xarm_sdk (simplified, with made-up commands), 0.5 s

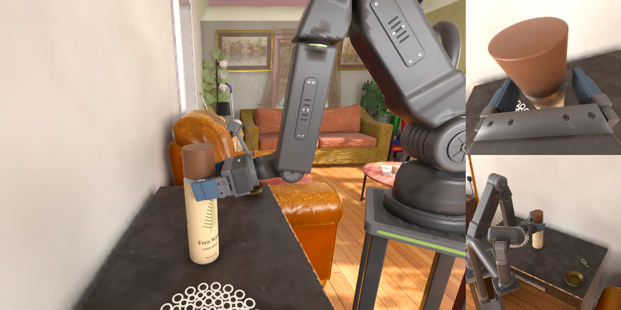R 406 157 199, 86 45 -25, 47 -89 0, 94. Camera 119 504 385, 50 -82 -27, -85 -52 -1
arm.set_servo_cartesian([406.4, 156.9, 198.5, -179.6, -75.7, 27.4])
arm.set_gripper_position(849)

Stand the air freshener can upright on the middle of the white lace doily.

arm.set_servo_cartesian([413.8, 161.5, 182.2, -179.4, -82.1, 27.1])
arm.set_gripper_position(623)
